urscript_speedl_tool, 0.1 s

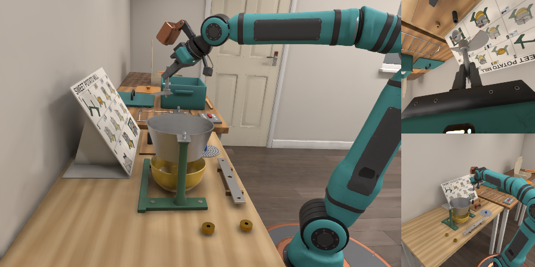R -101 143 948, -67 68 29, -40 0 -92, 11. Camera 425, 3 34 94, 100 -8 0

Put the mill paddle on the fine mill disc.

speedl(in_tool([0.056, 0.180, -0.149, 0.00, 0.00, 0.00]), a=5)
rq_move(255)
